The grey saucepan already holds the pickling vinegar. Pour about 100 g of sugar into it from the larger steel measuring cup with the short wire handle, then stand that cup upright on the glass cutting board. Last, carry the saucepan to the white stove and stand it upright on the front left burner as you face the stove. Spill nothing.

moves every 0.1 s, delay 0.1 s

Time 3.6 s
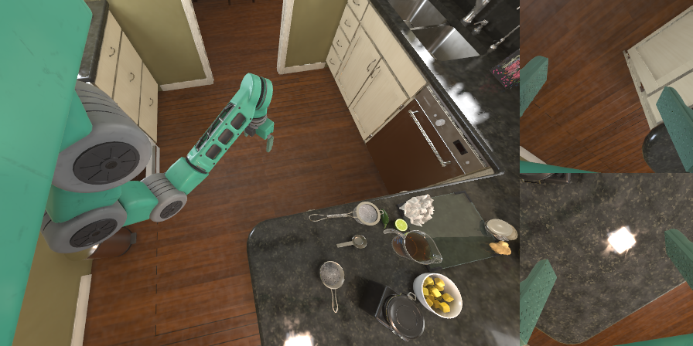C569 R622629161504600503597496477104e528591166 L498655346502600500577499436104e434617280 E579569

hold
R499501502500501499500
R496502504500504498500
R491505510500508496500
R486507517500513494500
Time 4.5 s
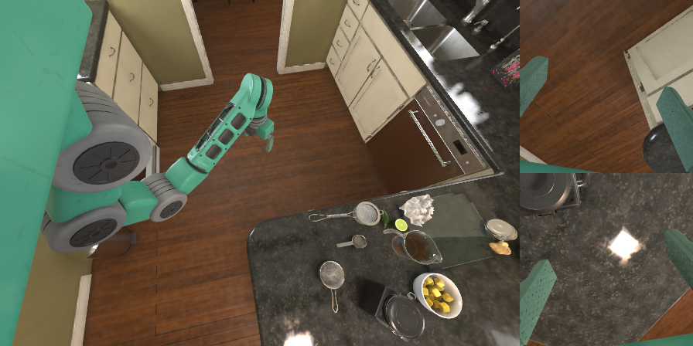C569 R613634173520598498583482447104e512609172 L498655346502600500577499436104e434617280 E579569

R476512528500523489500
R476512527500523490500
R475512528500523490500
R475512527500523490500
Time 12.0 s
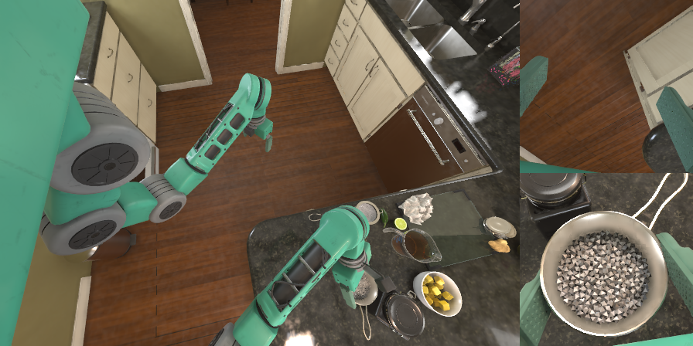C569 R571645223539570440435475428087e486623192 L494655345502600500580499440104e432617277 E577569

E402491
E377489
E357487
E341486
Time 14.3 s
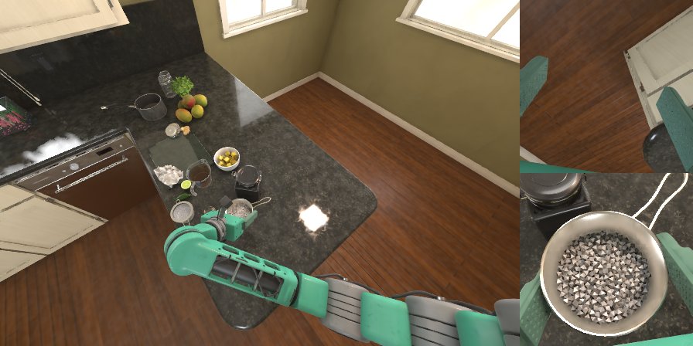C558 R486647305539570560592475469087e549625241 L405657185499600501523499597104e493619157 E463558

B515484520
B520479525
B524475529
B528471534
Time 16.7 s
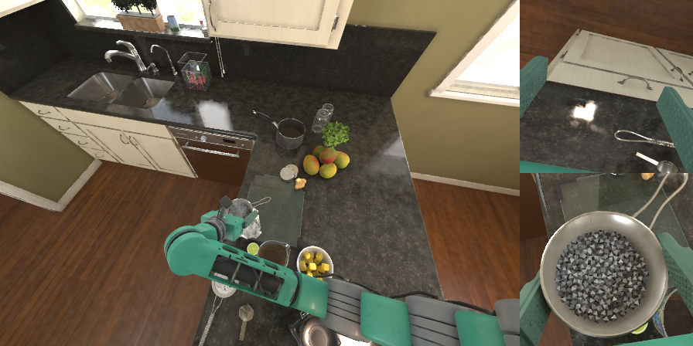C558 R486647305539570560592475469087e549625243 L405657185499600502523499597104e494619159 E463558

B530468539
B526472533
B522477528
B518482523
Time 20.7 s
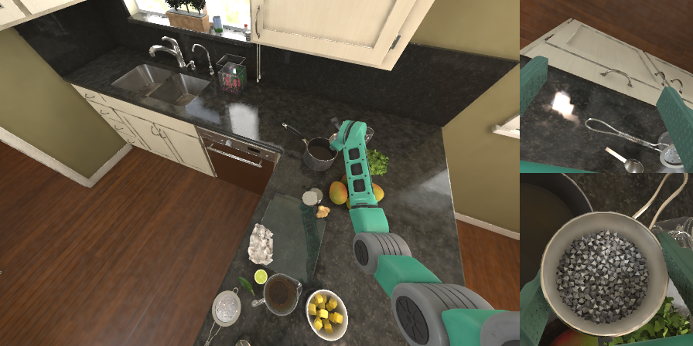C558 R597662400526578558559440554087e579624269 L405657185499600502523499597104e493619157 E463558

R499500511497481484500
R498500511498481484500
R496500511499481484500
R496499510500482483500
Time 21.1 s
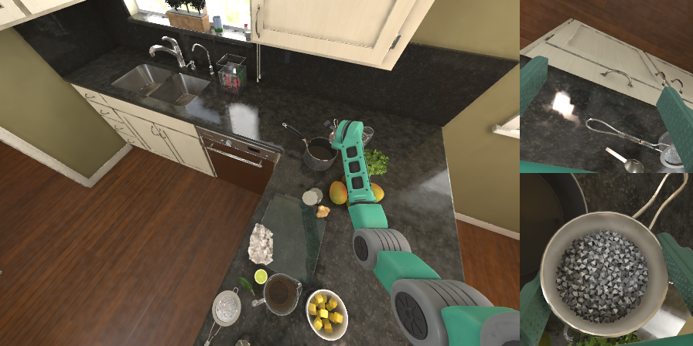C558 R596662404527574562529432568087e578624271 L405657185499600501523499597104e493619157 E463558

R495499508501484481500
R495500505502490479500
R495500503503495477500
R495499501503498477500
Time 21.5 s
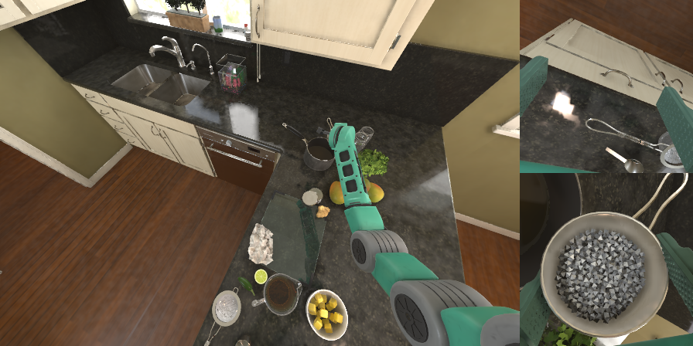C558 R594662407536563568497427569087e576625269 L405657185499600501523499597104e493619157 E463558

R495498499503499479500
R495497499503500481500
R496497499503500484500
R496497500503500487500
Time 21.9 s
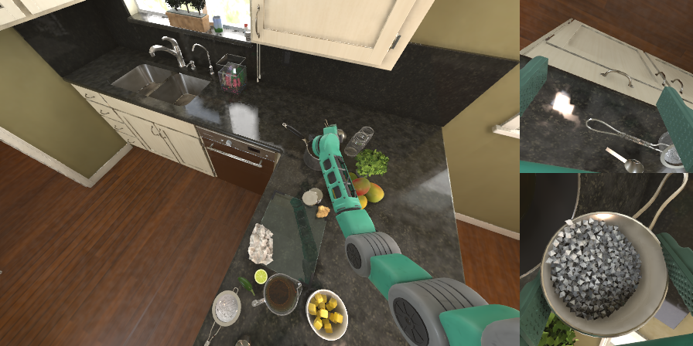C558 R592661406551549571477428566087e573626268 L405657185499600501523499597104e493619157 E463558

R497497500502500489500
R497497500502500490500
R497498500502501491500
R497498499502501491500
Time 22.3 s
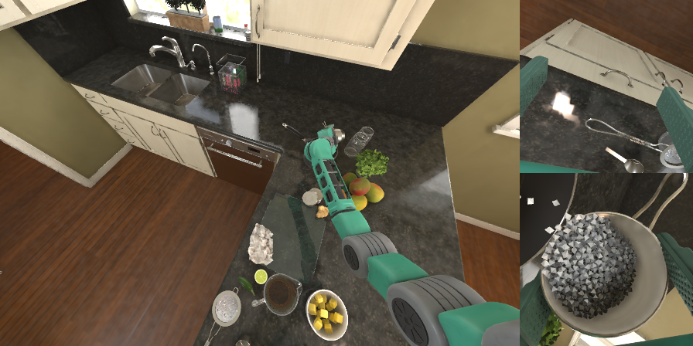C558 R591661406557540572468430564087e572626268 L405657185499600501523499597104e493619157 E463558

R496496500501500491500
R496497499501500490500
R496497499502500491500
R496497500502500493500
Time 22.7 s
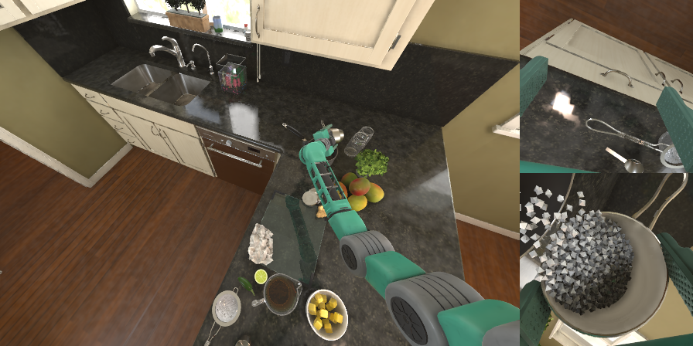C558 R590660406562530573459434563087e570626268 L405657185499600501523499597104e493619157 E463558

R496498500501500495500
R498499500500500497500
hold
hold
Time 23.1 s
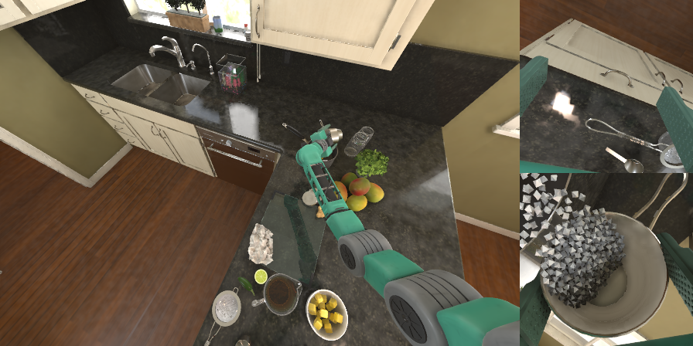C558 R589659406563527573456435562087e569626269 L405657185499600501523499597104e493619157 E463558

hold
hold
hold
hold
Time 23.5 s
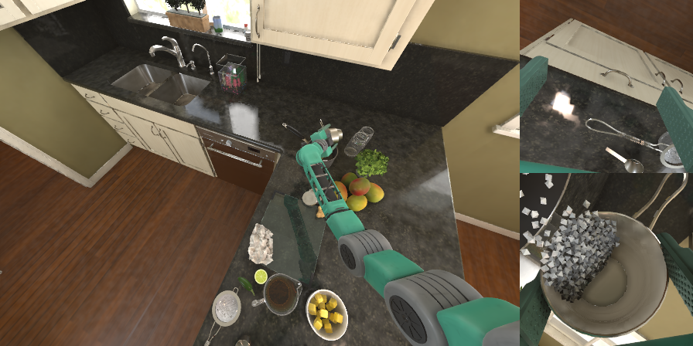C558 R589659406563527573456435562087e569626269 L405657185499600501523499597104e493619157 E463558

hold
hold
hold
hold
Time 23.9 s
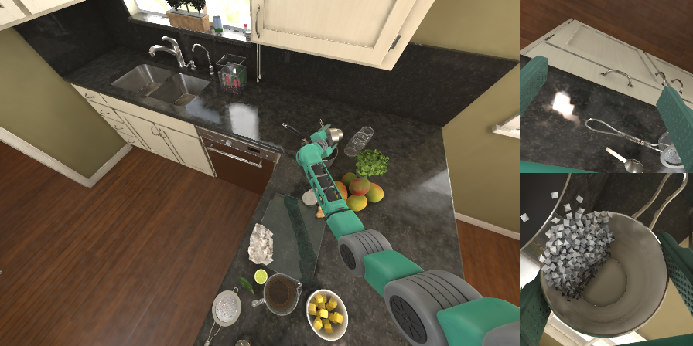C558 R589659406563527573456435562087e569626269 L405657185499600501523499597104e493619157 E463558

hold
hold
R501500500
R503501500500500503500
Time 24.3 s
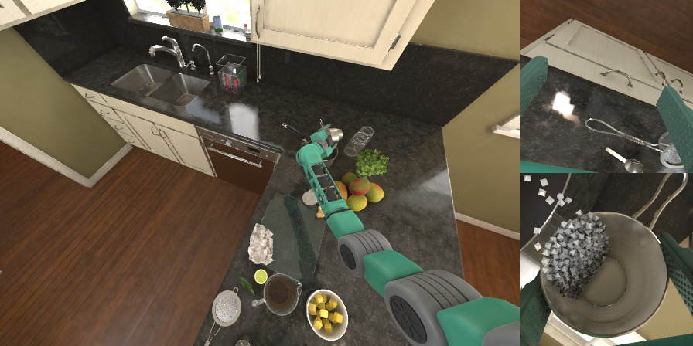C558 R589659406563527573456435562087e569626269 L405657185499600501523499597104e493619157 E463558

R504502501499500507500
R505502501498500509500
R505502501498500509500
hold
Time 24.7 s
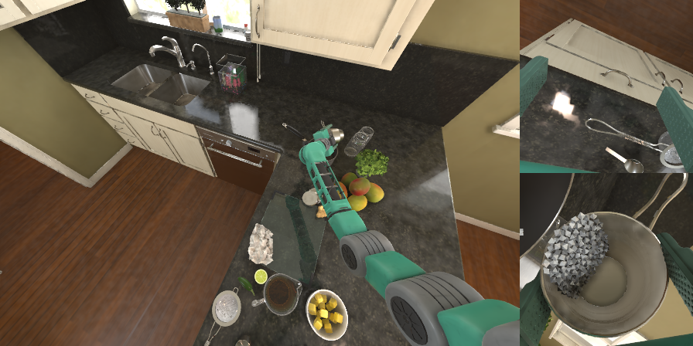C558 R591660406560535572463432564087e571626268 L405657185499600501523499597104e493619157 E463558

R501500501500500502500
R500500500
hold
hold
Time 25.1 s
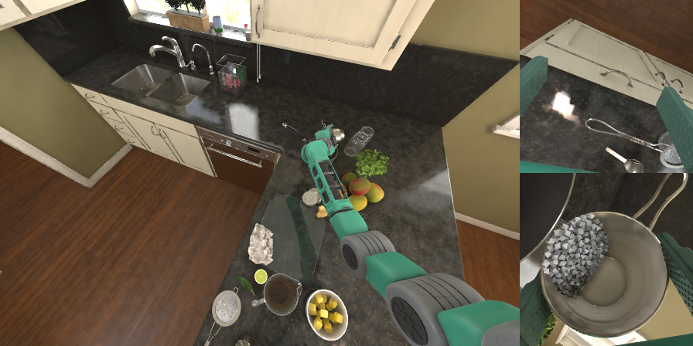C558 R591660406559536572464432564087e571626268 L405657185499600501523499597104e493619157 E463558

hold
hold
R500500500500500502500
R501501500499500506500
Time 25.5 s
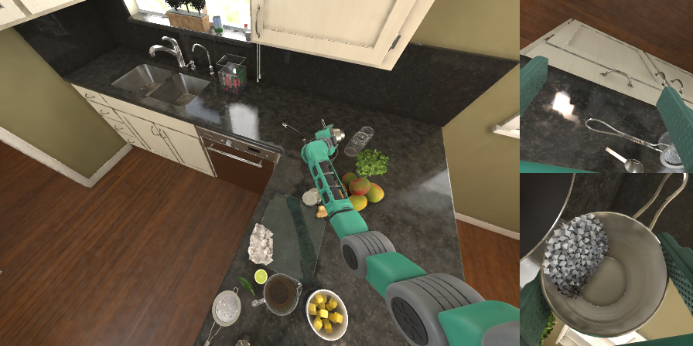C558 R591660406559537572465431564087e571626268 L405657185499600501523499597104e493619157 E463558

R504502501498500511500
R506503501498500516500
R506503501497500520500
R506503501497500523500
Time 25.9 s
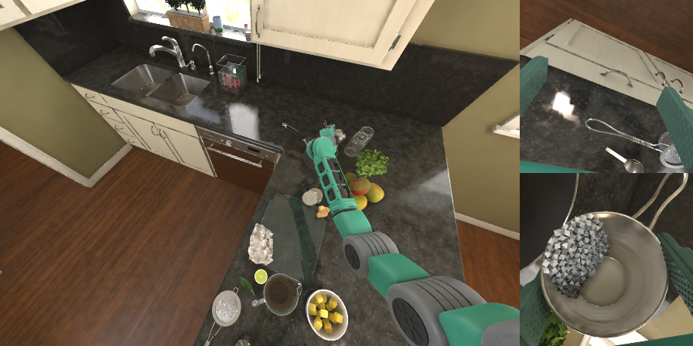C558 R593662406550550571479428566087e573626268 L405657185499600501523499597104e493619157 E463558

R506501501496500524500
R505500501497501524500
R504499499497503523500
R504499497498507522500
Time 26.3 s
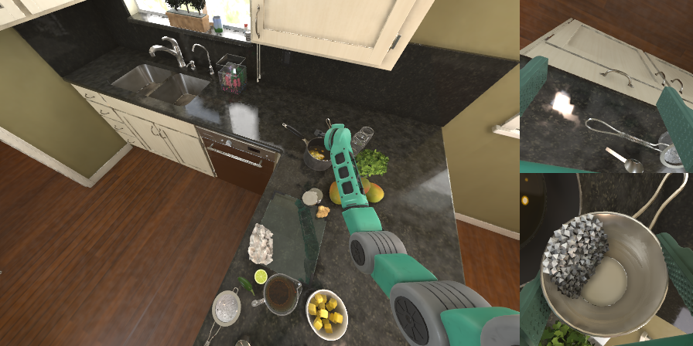C558 R595662406532567567505428569087e577624269 L405657185499600502523499597104e493619157 E463558

R505499494499512520500
R504499491500516518500
R503499489500518516500
R502499489501519515500
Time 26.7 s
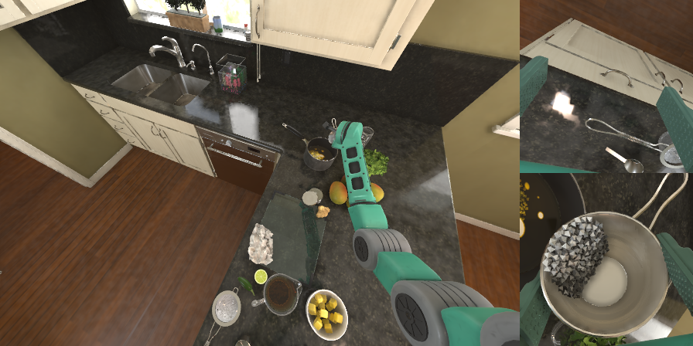C558 R596662403526575561537434565087e579623270 L405657185499600501523499597104e493619157 E463558

R502499490502519515500
R500499489503519515500
R496498486505518515500
R492497482507518515500
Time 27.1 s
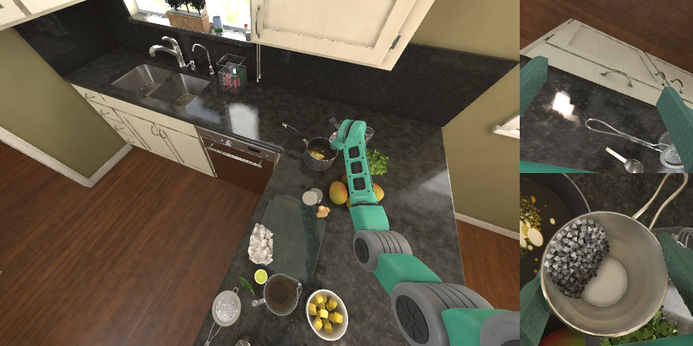C558 R596661399525578558565442549087e579624268 L405657185499600501523499597104e493619157 E463558

R486497476508518515500
R482494473509518515500
R477493468510518515500
R475493465510518514500
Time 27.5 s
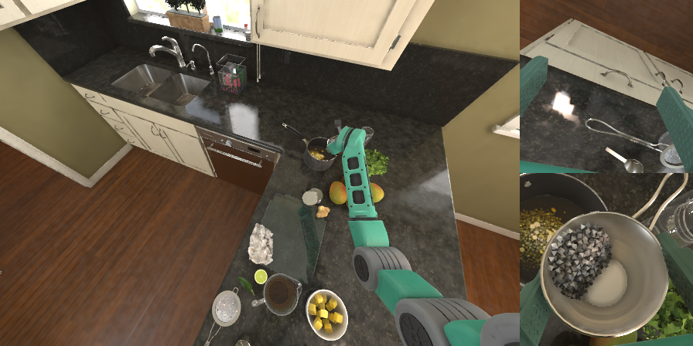C558 R590659388524575561586454523087e577629256 L405657185499600501523499597104e493619157 E463558

R471494459510516513500
R467494455510514513500
R465497450508511511500
R464499450506507508500
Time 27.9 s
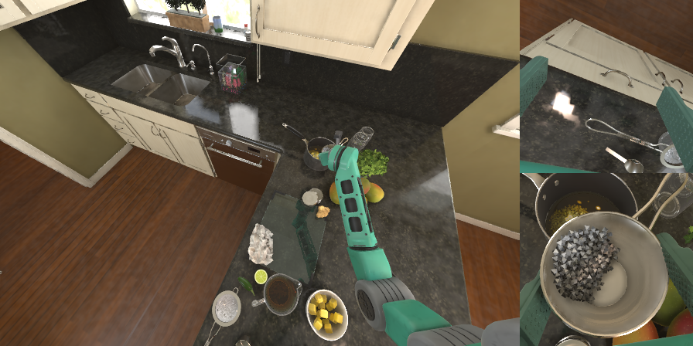C558 R579657372523571566595468501087e577632242 L405657185499600501523499597104e493619157 E463558

R463501449504503505500
R462503448502500503500
R463504448501497502500
R462505448500496501500
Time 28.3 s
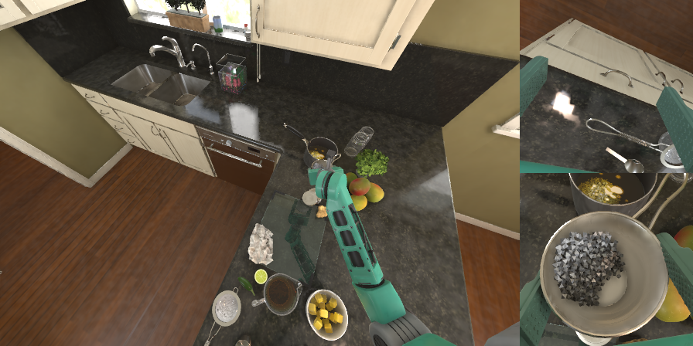C558 R562657349521569569597475497087e583632219 L405657185499600501523499597104e493619157 E463558

R462506448500495500500
R462507450500494500500
R466514453500494500500
R471524459499495500500
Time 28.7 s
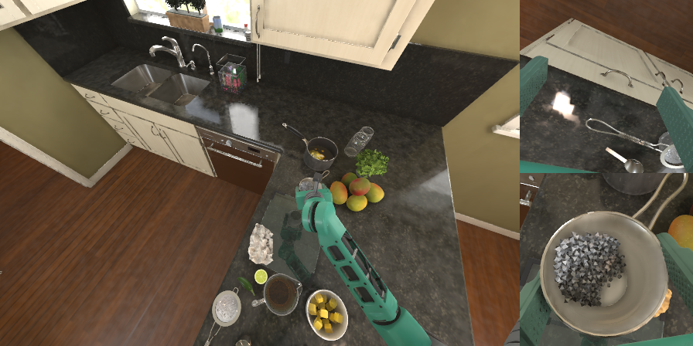C558 R548660329516569571597475503087e595629209 L405657185499600501523499597104e493619157 E463558

R479535472
R487544484500498499500
R494548494
R498546498500499500500
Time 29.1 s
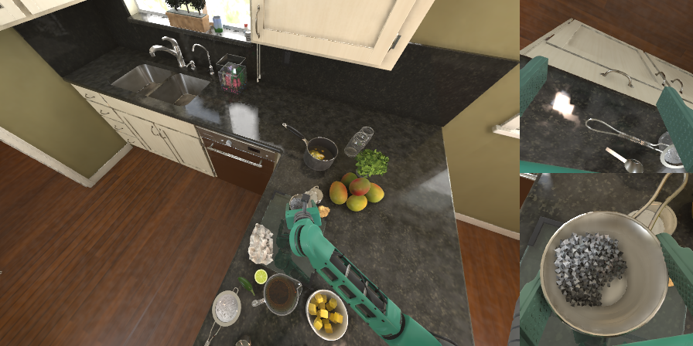C558 R541676321514569571597475505087e600629209 L405657185499600501523499597104e493619157 E463558

R500539499
R500531499
R500522499
R500515500
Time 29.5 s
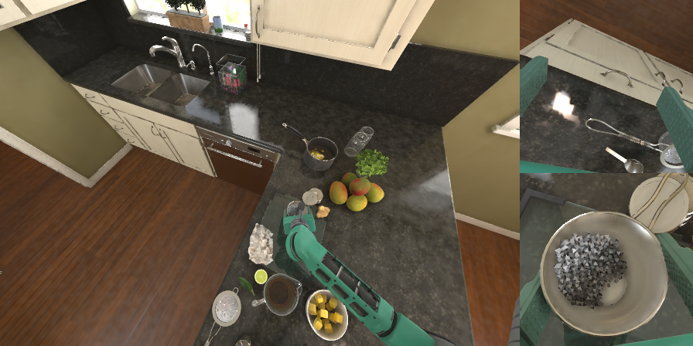C558 R542690320514569571597475506087e599630210 L405657185499600501523499597104e493619157 E463558

R500509500
R500505500
R500503500
hold
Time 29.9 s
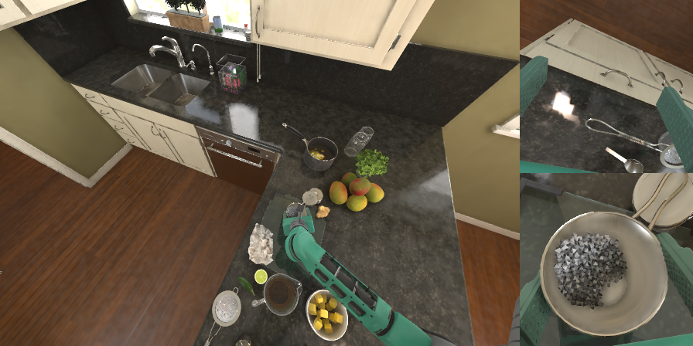C558 R541693320514569571597475506087e599630210 L405657185499600501523499597104e493619157 E463558

hold
hold
R500500500500500500516
hold
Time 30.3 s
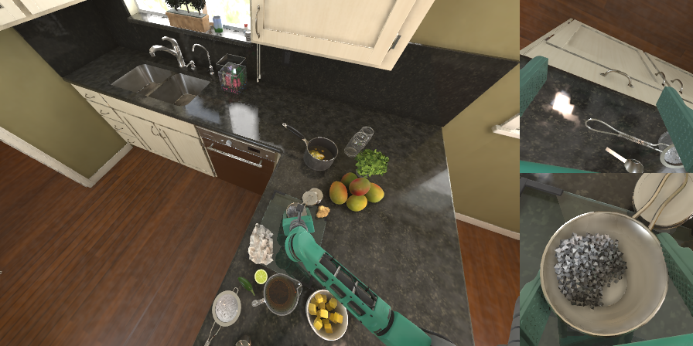C558 R541693320514569571597475506087e599630210 L405657185499600501523499597104e493619157 E463558

hold
hold
hold
hold
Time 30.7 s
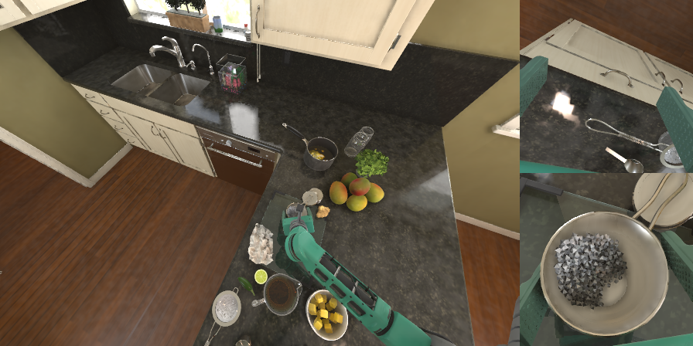C558 R541693320514569571597475506103e599630210 L405657185499600501523499597104e493619157 E463558

hold
hold
R500497498
R499491495
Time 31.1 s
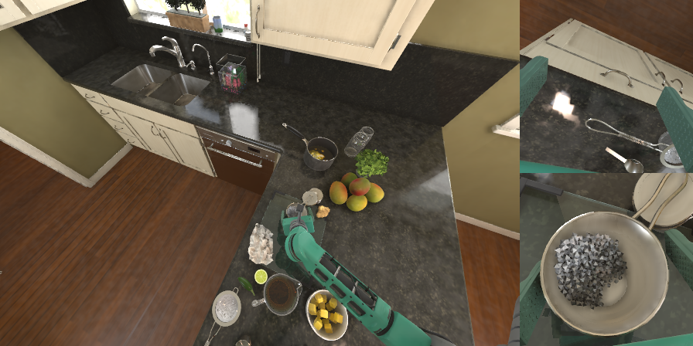C558 R541693320514569571597475506103e599630210 L405657185499600501523499597104e493619157 E463558

R499482492
R498471489
R498461489
R498453492
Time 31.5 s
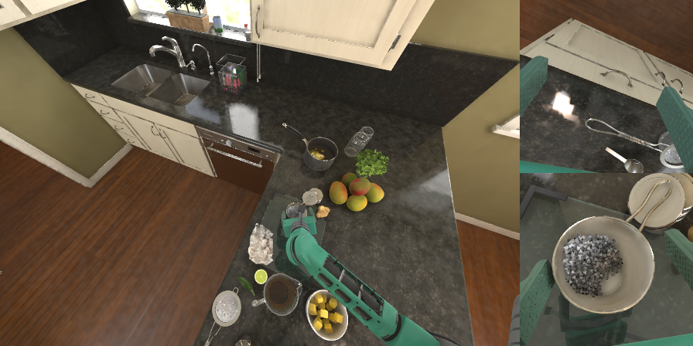C558 R541682316513569571597475506103e603628209 L405657185499600501523499597104e493619157 E463558

R502450500502502501500
R509451512506505504500
R518458525511508507500
R526467538515512509500
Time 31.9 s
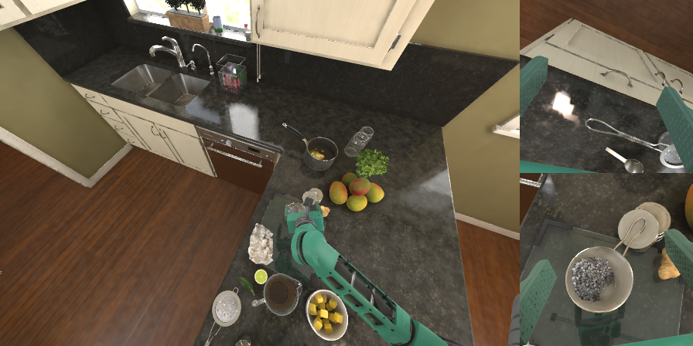C558 R544663320514565575598480499103e603626207 L405657185499600501523499597104e493619157 E463558

R531476545518514510500
R532479547519515511500
R532479546519514511500
R533479546519514511500
